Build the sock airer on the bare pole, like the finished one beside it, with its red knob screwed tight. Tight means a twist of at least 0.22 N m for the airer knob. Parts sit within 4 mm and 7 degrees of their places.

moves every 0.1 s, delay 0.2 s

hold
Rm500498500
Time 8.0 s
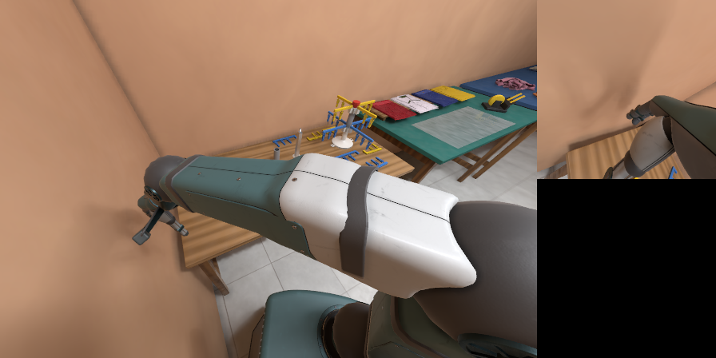C546 R438604311500600500412500548096t515488623i521606624m504606625e541533260 E508546

Ri498500500m500481499
Ri496500500m500456485
Ri495500500m501445462
Rm502459456
Ri498500500m502483469
hold
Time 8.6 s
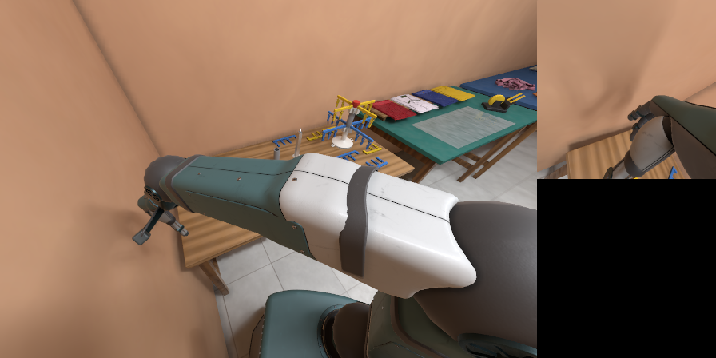C546 R438604311500600500412500548076t515488623i517605624m505552599e541533260 E508546

Rm500499494
Rt500501500i499499500m500500496
R501506507499503501500t500504501i500496501m500500497
R503515518498508503500t500506501i500496501
R507524528497513504500t500507502i500494502m500500499
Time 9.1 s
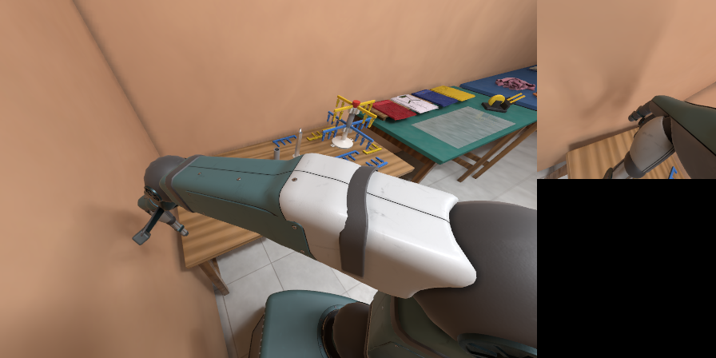C546 R438605311500600500412500548070t515489623i515604624m506544575e541533260 E508546

R511530535496516505500t500503501i500497501
R515535540495519506500
R519538544495521508500
R525539545495522509500i500502499
R530539544496523509500
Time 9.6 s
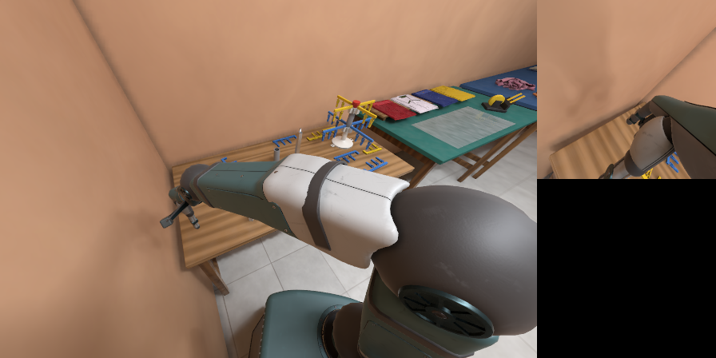C546 R442620328490599493429498571061t515495625i515596627m506544574e537534265 E508546

R534539543496523509500
R538539540496523509500
R542538537496523509500
R546536534497523510500
R547534530497522510500
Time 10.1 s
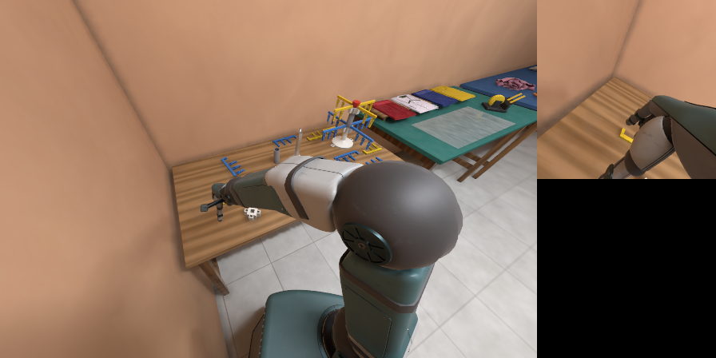C546 R457641349470595493465496594060t515494625i515595627m506544574e532537275 E508546

R547531525497521509500
R542526519498519508500
R537521514499516507500
R529515510500512506500
R522511507500509504500
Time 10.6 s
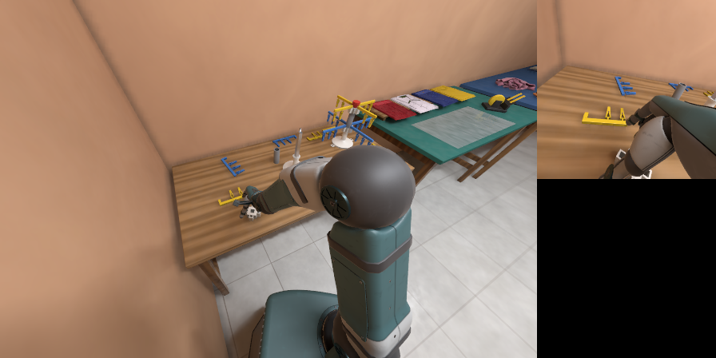C546 R478656362453588502503499600060t515494625i515595627m506544574e532541286 E508546

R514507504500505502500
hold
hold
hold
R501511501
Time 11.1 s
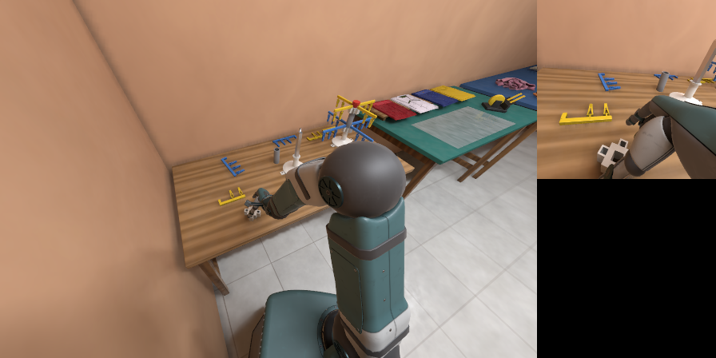C546 R486661365449586507514500599060t515494625i515595627m506544574e533542291 E508546

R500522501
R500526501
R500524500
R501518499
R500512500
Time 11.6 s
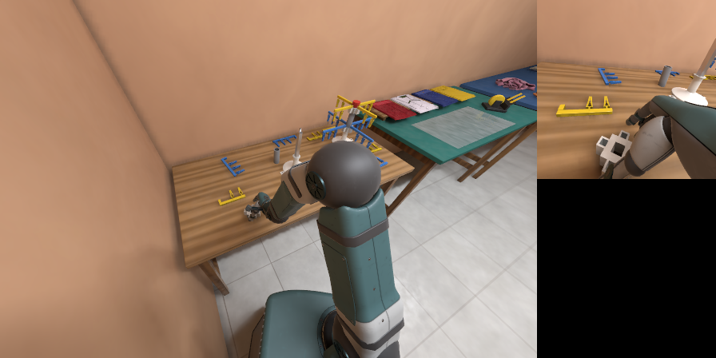C546 R486669365449586507514500599060t515494625i515595627m506544574e530546297 E508546

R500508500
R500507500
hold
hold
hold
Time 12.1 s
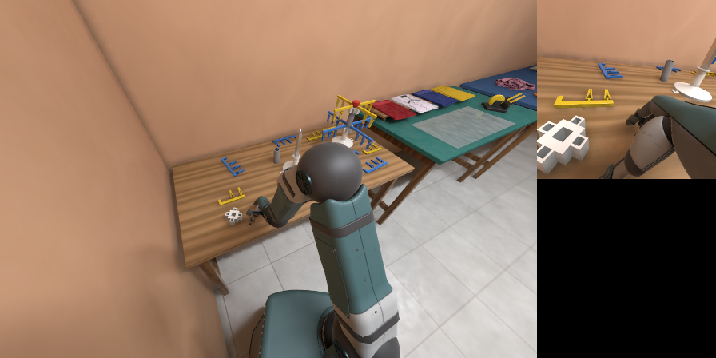C546 R486675365449586507514500599060t515494625i515595627m506544574e527550302 E508546

R503488502499501500500
R507476505499502500500
R519475513500505500500
R531482523500509500500
R542484530500511500500
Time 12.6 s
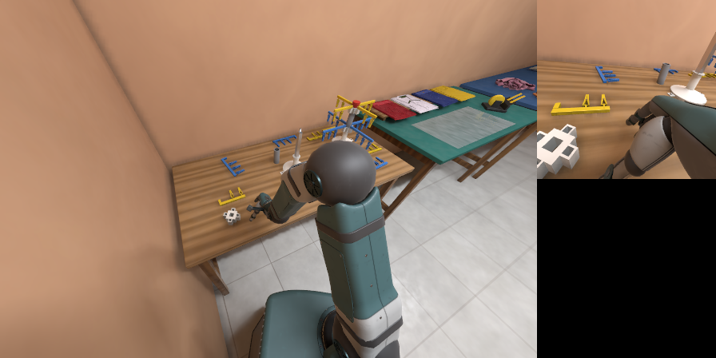C546 R488668367449586508516500599060t515494625i515595627m506544574e530547299 E508546

R548483531501512500500
R550482528501513501500
R550484524500512501500
R545486520500510500500
R539488516500509500500
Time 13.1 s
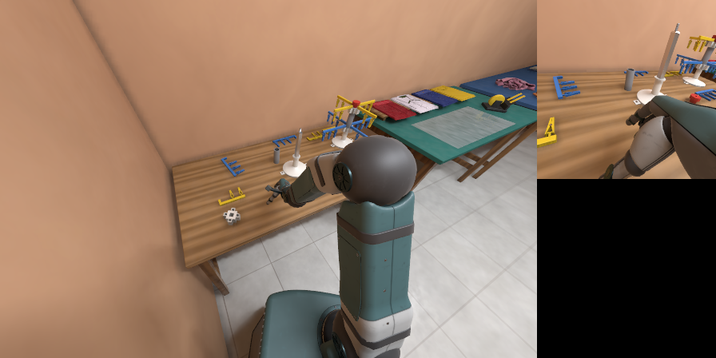C546 R511660382451585519536500593060t515494625i515595627m506544574e540544296 E508546

R531490511501507500500
R524492507501505500500
R515496504500503500500
hold
hold
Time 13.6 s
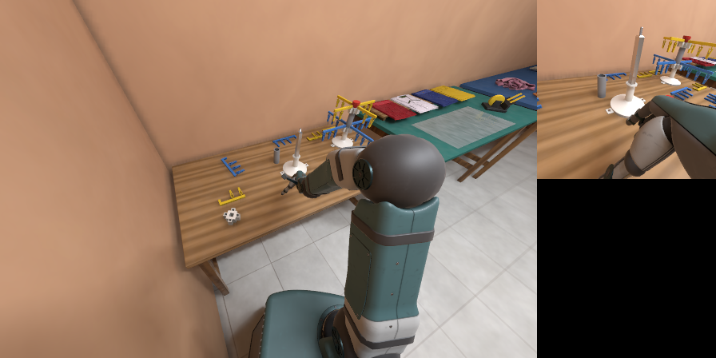C546 R527654389453585526548500588060t515494625i515595627m506544574e546542295 E508546

hold
hold
B499500506
B498500516
B497500529
R499499500 B496500540
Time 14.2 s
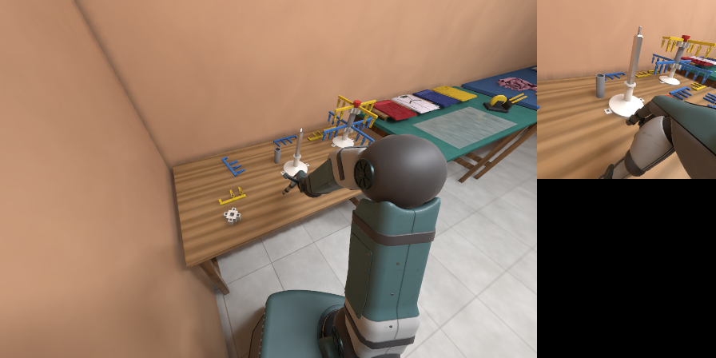C546 R528654389454585526549500587060t515494625i515595627m506544574e547542294 E508546

R499500500 B495500550
B494500559
B493500567
R499499500 B492499572
B492499576
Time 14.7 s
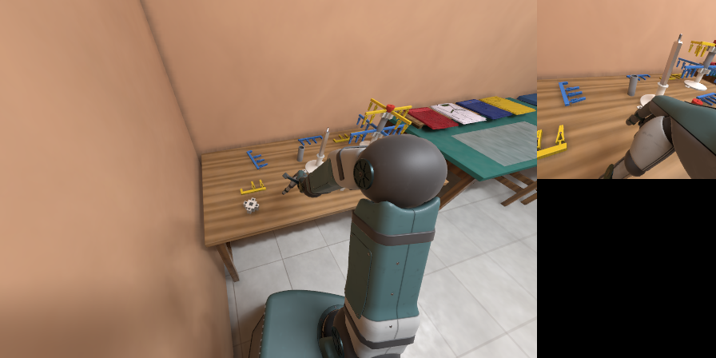C546 R528654389454585526549500587060t515494625i515595627m506544574e548542295 E508546

B492499579
B492499579
R500500499 B492499577
R500500499 B492499575
B492499570
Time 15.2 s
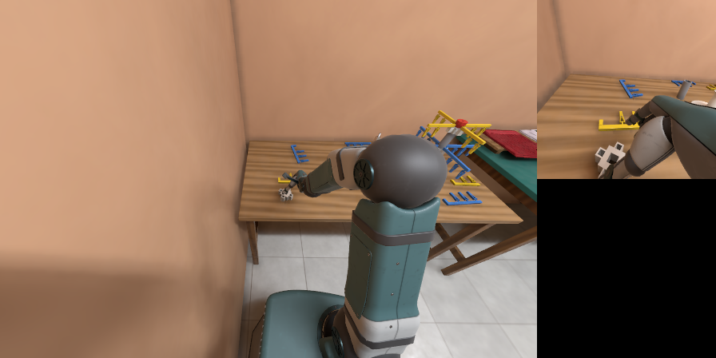C546 R527654389453585526549500587060t515494625i515595627m506544574e548542295 E508546

B493499563
B494500555
B495500547
R501500500 B496500536
B498500525
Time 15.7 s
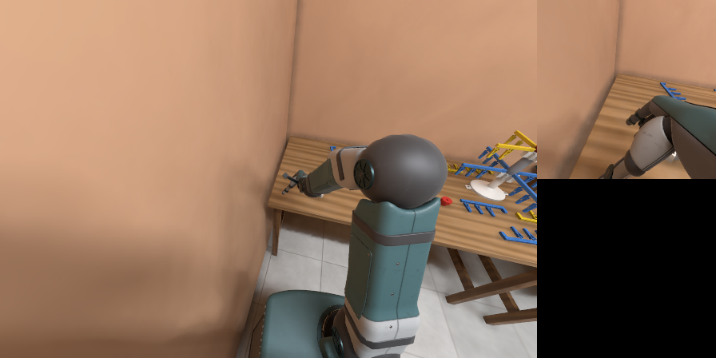C546 R527654389454585526549500587060t515494625i515595627m506544574e547542295 E508546

B499500514
R501500501
hold
hold
hold
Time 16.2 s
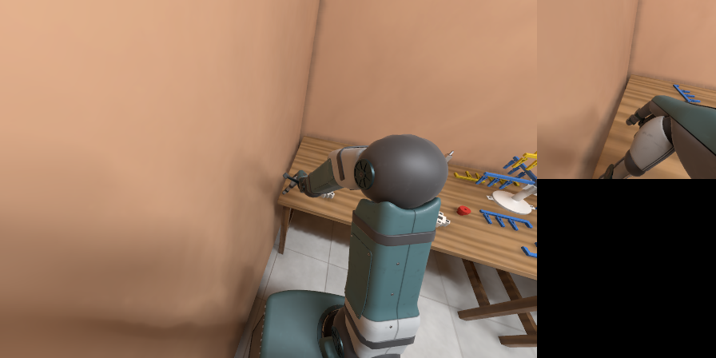C546 R528654389454585526549500587060t515494625i515595627m506544574e547542294 E508546

hold
R513502504500503500500
R528504508500506500500
R539505509500508500500
R546506509501510500500
R553508509501512500500
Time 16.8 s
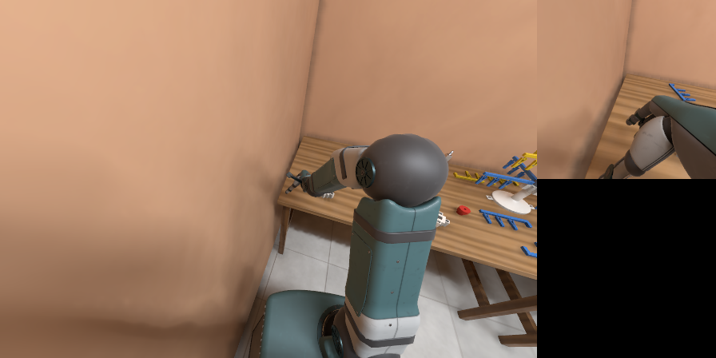C546 R533655391455585528552500585060t515494625i515595627m506544574e548543296 E508546

R558509508500512500500
R556508504500511500500
R551507502501510500500
R543506500501509500500
R535505499500507500500
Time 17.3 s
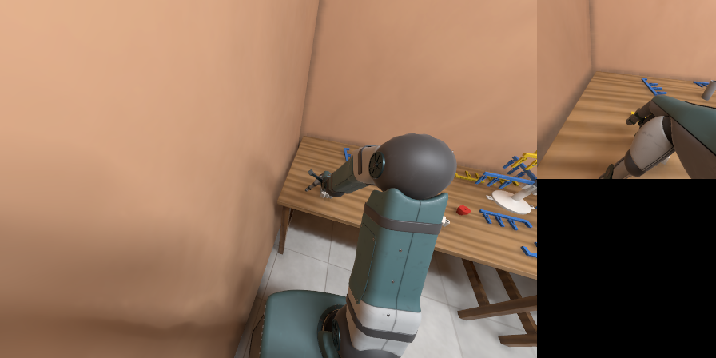C546 R560659395461584537568500573060t515494625i515596627m506544574e556546300 E508546

R527503498500505500500
R520503499500504500500
R511501499
hold
hold
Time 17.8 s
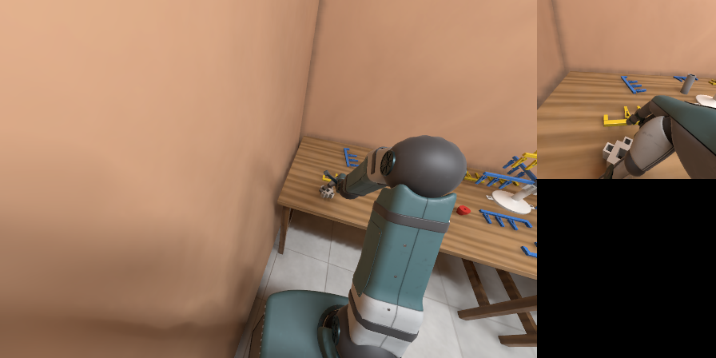C546 R577661395465584541577500564061t515494625i515596627m506544574e562548303 E508546

R501500500
R501502500
R501511501
R501520501
R501525501500500500500
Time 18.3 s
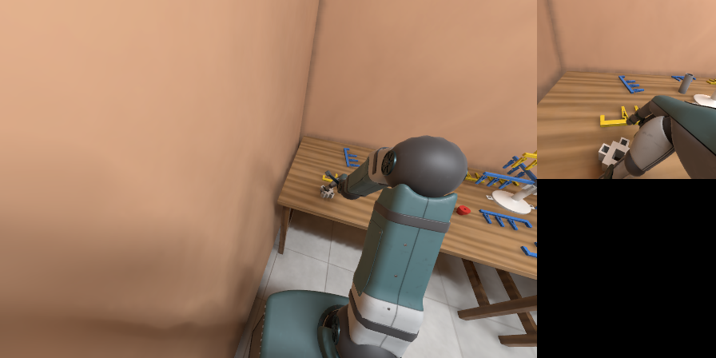C546 R578662395465584542577500564061t515494625i515596627m506544574e563548303 E508546

R501523500
R501517500
R501511500
R500508500
R500506500
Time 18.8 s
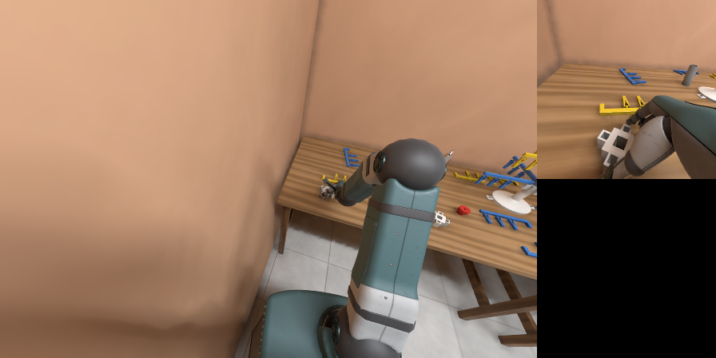C546 R578673396465584542577500564061t515494625i515596627m506544574e565554310 E508546

R500504500
hold
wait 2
Rt500503500i500501499
Ri500501499
hold
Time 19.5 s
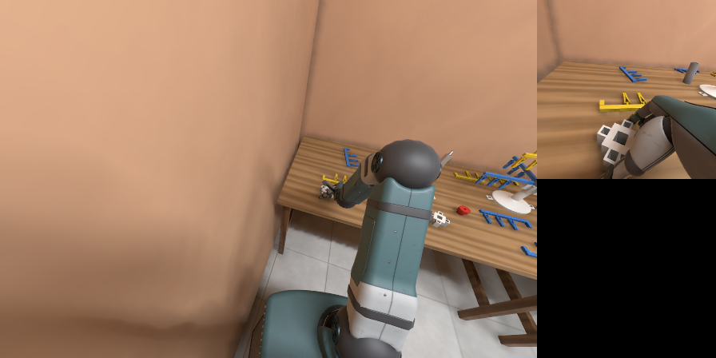C546 R578675396465584542577500564061t515495625i515596627m506544574e566556312 E508546

Rt500503499i500503498
Ri500504498
Rt500503500i500509498
Rt500505500
Rt500506500
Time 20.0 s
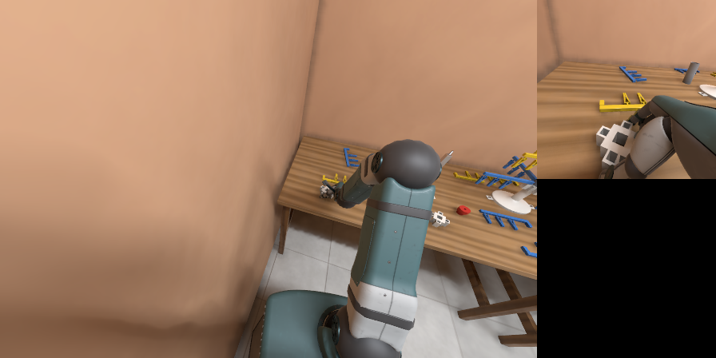C546 R578675396465584542577500564054t516500624i515593627m506544574e566556312 E508546

hold
Rt500505500
Rt500505500
hold
Rt500504500
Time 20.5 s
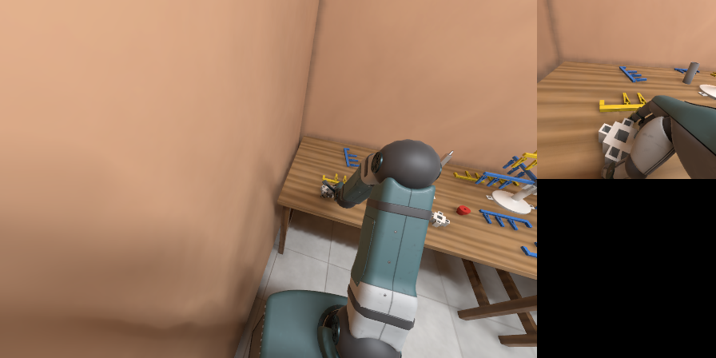C546 R578675396465584542577500564051t516507624i515601625m506544574e566556312 E508546

Ri500497501
Rt500509500i500490503m500500498
Rt500515499i500483503m500500497
Rt500516499i500484503m500500497
Rt501518498i500485502m500500497
Rm500500497
Rm500500497
Ri500488502m500500497
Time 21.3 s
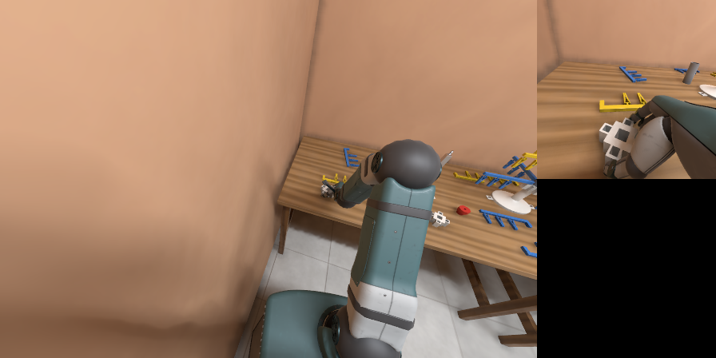C546 R578675396465584542577500564045t515510625i515596627m506544571e565556312 E508546

R501495500
R501487500m500500497
R499477501
R496469503500499500500i501485502m500500497
R490463508500498500500
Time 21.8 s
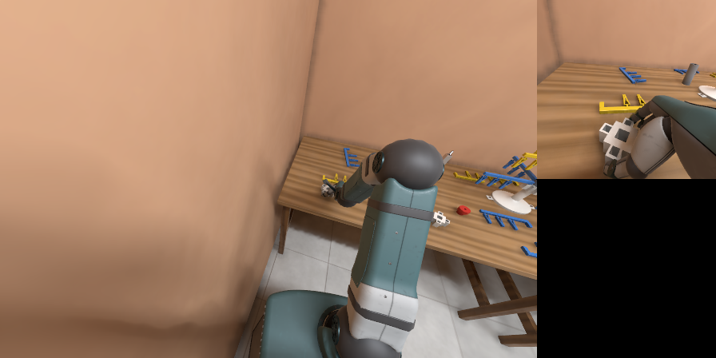C546 R578673396465584542577500564045t516510625i515597626m506544566e565554310 E508546

R483458515500496500500
R476453518500494500500i500488502m500501499
R470448518500493500500
R467444515500493500500
R465443512500493500500
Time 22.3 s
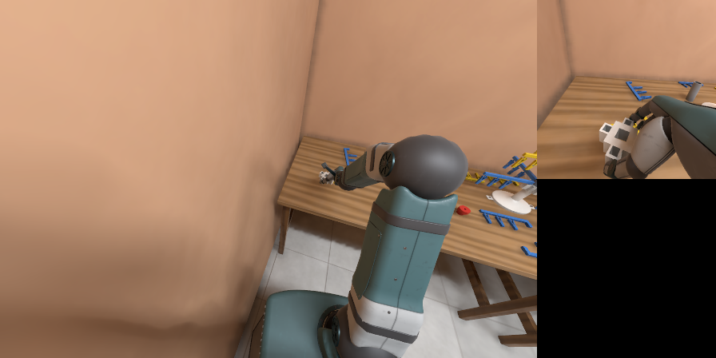C546 R572652401463584540573500568045t515510625i515596627m506544563e560545300 E508546

R464443507500493501500
R464443503500494501500
R465443499500493500500
R465443495500493500500
R466445491500494500500
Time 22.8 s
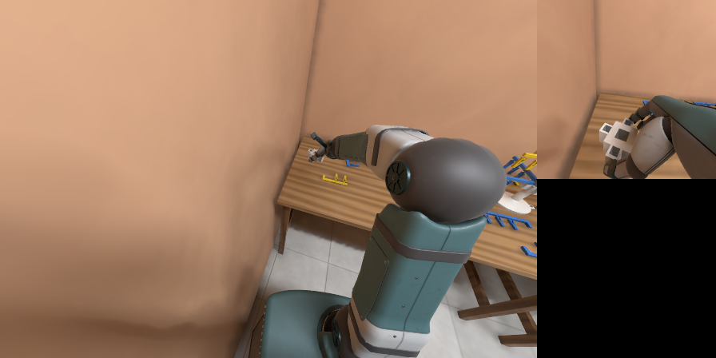C546 R554622406459584535565500576046t515510625i515597626m506545563e553538286 E508546

R467448488500494501500
R471453486500495500500
R476460486500495500500
R481468487500496500500
R485476490500497500500
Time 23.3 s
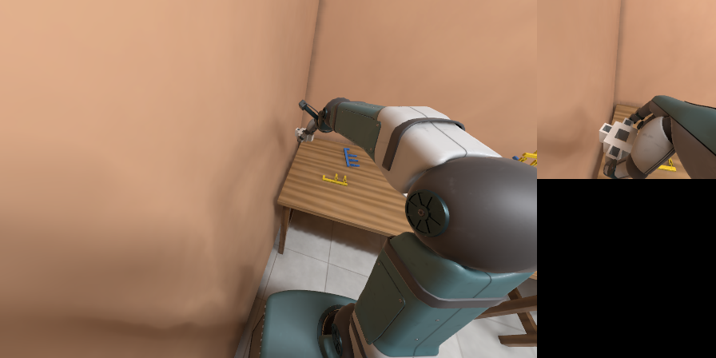C546 R537593401455584530556500583046t515510625i515597626m506545563e550534272 E508546

R489484493
R495493497
R498498499
R499500500500500500500
hold
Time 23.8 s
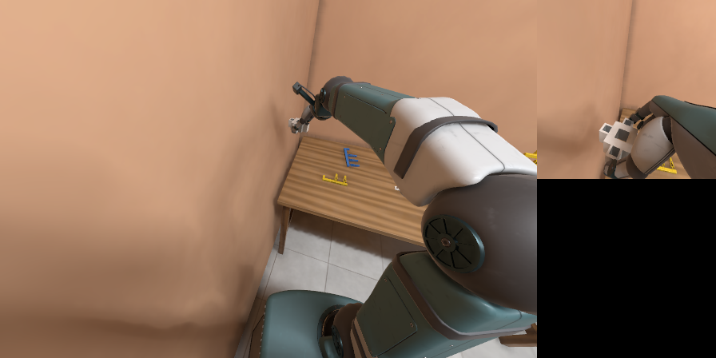C546 R531582396454584528552500586046t515510625i515597626m506545563e550533267 E508546

hold
hold
B498500493
B495500481
B491500466
R501499499 B488501453
